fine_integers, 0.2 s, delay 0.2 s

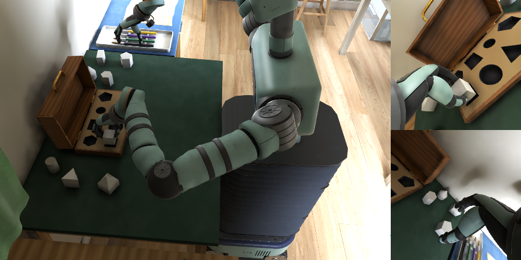R 571 -289 967, 0 0 -100, 100 0 0, 70, tips 13 -2 104, 17 81 105, 4 80 105. L 579 106 873, 0 1 -100, -100 3 0, 31, tips 13 -17 104, 18 -60 105, 3 -60 106. Base. Camera 299 790 1728, -1 -65 -76, -100 -5 5
57074,-28911,96670,22242,22186,-41,7001,1276,-200,10412,1745,8073,10545,369,8050,10505,57945,10620,87319,-21849,22498,112,3118,1295,-1654,10422,1761,-6023,10515,324,-6041,10563,0,0,0

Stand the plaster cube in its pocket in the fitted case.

57086,-28880,96673,22238,22182,-48,6964,1285,-110,10411,1740,8094,10541,374,8071,10505,57928,10688,86921,-21874,22464,34,1667,1380,-3060,10132,1739,-5116,10311,335,-5477,10422,-5,-2,-1
